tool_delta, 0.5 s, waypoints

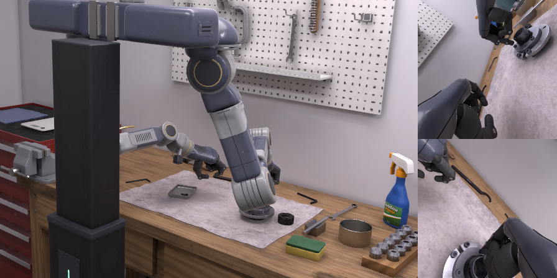R 190 606 1624, 0 100 -1, 37 0 93, 0, tips 21 44 80, 18 48 125, 6 44 74, -10 40 66, -22 39 60. L 38 605 1758, 24 91 34, -96 27 -4, 8, tips 17 -30 106, 18 -64 108, 7 -43 74, -10 -40 66, -21 -39 60. Base. Camera 677, 1 26 97, 100 -4 0

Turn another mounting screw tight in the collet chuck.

R494502502500500391500t501500500i500500500m500500500r500500500l500500501 L500500500500500500501t500500500i500501500m500500500r500500500l500500500 B500500500
